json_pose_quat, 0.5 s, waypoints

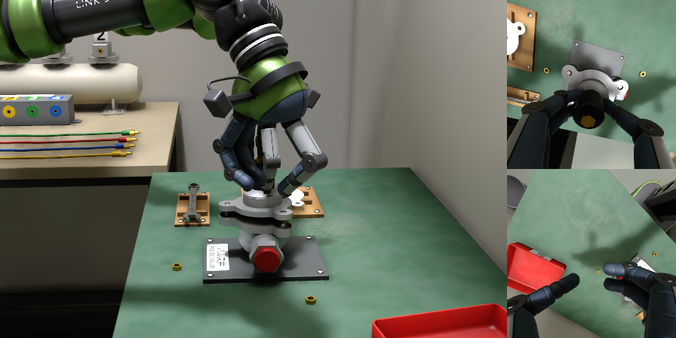R 428 -311 191, 0 0 -100, -71 71 0, 29, tips 0 -24 129, 12 23 130, -12 23 131. L 438 -97 133, 0 1 -100, 17 -98 0, 26, tips 0 21 144, 12 -22 146, -12 -22 146. Base. Camera 366 -1021 457, 6 95 -32, 100 -6 0
{"right": {"position": [0.428, -0.311, 0.191], "rotation": [0.001, -0.382, 0.924, -0.002], "gripper": 0.029, "thumb": [0.000, -0.024, 0.129], "index": [0.012, 0.023, 0.130], "middle": [-0.012, 0.023, 0.131]}, "left": {"position": [0.438, -0.097, 0.133], "rotation": [0.002, -0.996, -0.087, -0.001], "gripper": 0.026, "thumb": [0.000, 0.021, 0.144], "index": [0.012, -0.022, 0.146], "middle": [-0.012, -0.022, 0.146]}, "base": [0.000, 0.000, 0.000]}

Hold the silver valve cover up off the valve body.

{"left": {"position": [0.438, -0.097, 0.172], "rotation": [0.001, -0.996, -0.087, -0.001], "gripper": 0.011, "thumb": [0.000, -0.003, 0.133], "index": [0.012, 0.001, 0.137], "middle": [-0.012, 0.002, 0.137]}}
